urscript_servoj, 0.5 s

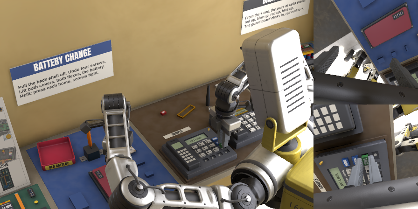R joints 120 39 -109 131 -72 76 17, 302 -114 57, 0 0 -100, -94 35 0, 13. L joints 132 56 -110 100 -65 101 -111, 410 280 186, 0 0 -100, 45 -89 0, 110. Torso joints 222. Base. Camera -405 1052 1235, 52 -61 -60, -77 -64 -1
servoj([2.0916, 0.6749, -1.8962, 2.2868, -1.2513, 1.3244, 0.2905]) # right
rq_move(226) # right
servoj([2.3004, 0.9736, -1.9174, 1.7465, -1.1332, 1.7644, -1.9293]) # left
rq_move(0) # left
set_torso([0.222])
set_base([0.000, 0.000, 0.0000])

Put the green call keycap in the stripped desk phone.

servoj([2.0780, 0.6715, -1.9168, 2.2927, -1.2791, 1.3050, 0.2979]) # right
rq_move(191) # right
